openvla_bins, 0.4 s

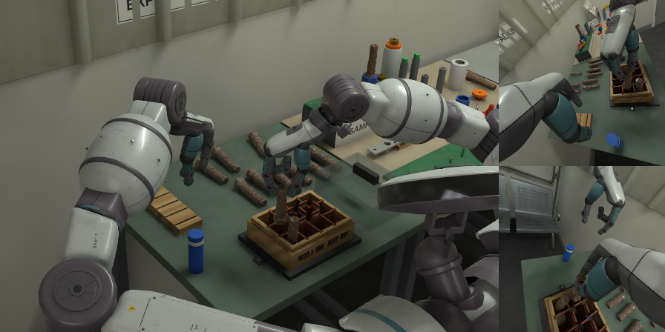R 76 52 1625, -7 90 42, -99 -10 5, 6, tips 21 40 153, 23 78 155, 9 56 78. L -116 6 1579, -4 84 55, -37 50 -79, 34, tips 21 -20 153, 21 -95 155, 9 -54 93. Base. Camera 1126, 3 -84 -55

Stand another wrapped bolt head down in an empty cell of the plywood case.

129 144 136 128 128 128 0 127 128 128 128 128 128 128 128 128 128 128 128 128 128 128 73 128 128 128 128 128 128 128 128 128 128 128 128
